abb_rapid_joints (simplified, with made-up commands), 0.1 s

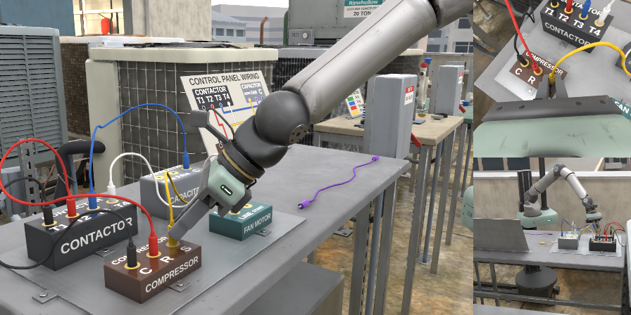R joints -38 46 -20 85 -19 13 44, 727 251 65, 67 1 -74, 2 -100 1, 12. Torso joints 498. Base. Camera 641 851 328, 0 -97 -25, -100 0 1
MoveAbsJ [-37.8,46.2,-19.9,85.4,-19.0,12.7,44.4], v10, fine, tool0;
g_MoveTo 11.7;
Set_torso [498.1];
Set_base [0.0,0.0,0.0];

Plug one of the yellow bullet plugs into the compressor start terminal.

MoveAbsJ [-36.4,47.9,-18.2,84.3,-18.6,13.3,43.7], v150, fine, tool0;
g_MoveTo 0.3;
Set_base [0.0,-0.1,0.0];
